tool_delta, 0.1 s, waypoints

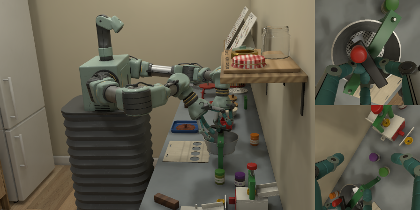R 202 542 1336, 60 78 -16, -78 62 9, 95, tips 0 -55 146, 48 28 147, -48 27 147. L 252 616 1550, -7 99 -14, -63 -15 -76, 12, tips 0 22 146, 6 -9 140, -5 -9 139. Base. Camera 800, -2 30 95, 100 6 0

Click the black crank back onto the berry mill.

R500499502498500500501t500500500i501500500m500500500 L501500500500498500505t500467480i477519478m523519480 B500500500
